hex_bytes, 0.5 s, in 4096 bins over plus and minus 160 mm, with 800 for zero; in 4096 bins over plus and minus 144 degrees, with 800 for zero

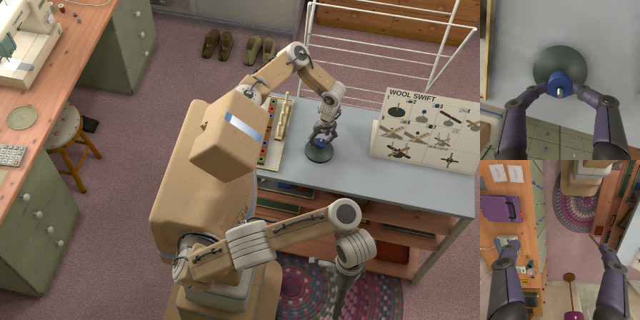R 246 1238 416, 3 100 -1, 23 0 97, 126, tips 0 -74 146, 0 74 147. L 329 1727 1176, 0 100 0, 98 0 21, 32, tips 0 24 145, 0 -24 146. Base. Camera 1793, 0 84 54, 100 0 0

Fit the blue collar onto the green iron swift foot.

8008008008008008000008008008008008008008017FD89B800800800DBE800800800800800800800800800
